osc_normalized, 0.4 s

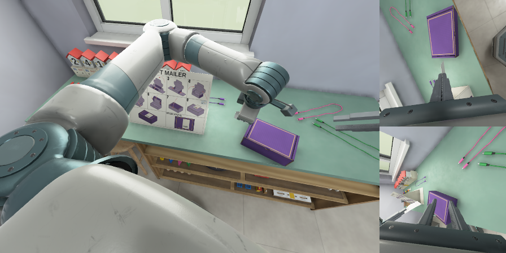R 717 -289 990, 2 74 -67, -1 -67 -74, 40. L 550 43 1016, 47 5 -88, -88 -4 -47, 0. Base. Head 31 54. Camera 119 36 1450, 49 30 -82, 52 -85 0

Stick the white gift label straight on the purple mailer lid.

[0.001, -0.002, -0.001, 0.000, 0.000, 0.000, 0.38, 0.193, -0.654, -0.155, -0.006, -0.385, -0.063, 1.00, 0.000, 0.000, 0.000, 0.000, 0.000]
